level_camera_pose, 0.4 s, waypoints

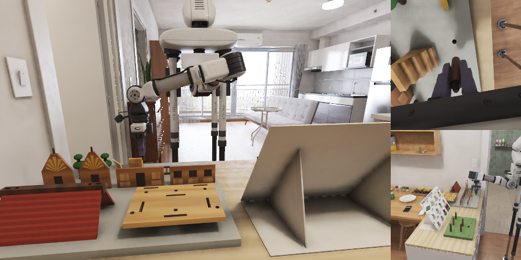R -212 256 723, 0 100 0, -9 0 100, 15. Base. Camera 344, 0 23 97, 100 1 0
R447564431500600500491500600015 B500500500

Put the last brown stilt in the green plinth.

R483564431500600500491500600000
